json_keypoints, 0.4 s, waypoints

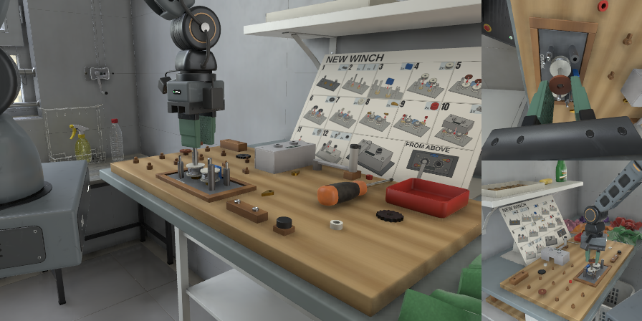R 379 51 102, 0 1 -100, 82 57 0, 28. Camera 234 -589 219, 33 92 -24, 94 -34 0
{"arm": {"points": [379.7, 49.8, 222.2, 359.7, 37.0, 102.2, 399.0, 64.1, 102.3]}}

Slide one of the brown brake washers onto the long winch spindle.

{"arm": {"points": [379.7, 49.8, 218.2, 371.0, 44.9, 98.2, 387.7, 56.4, 98.2]}}
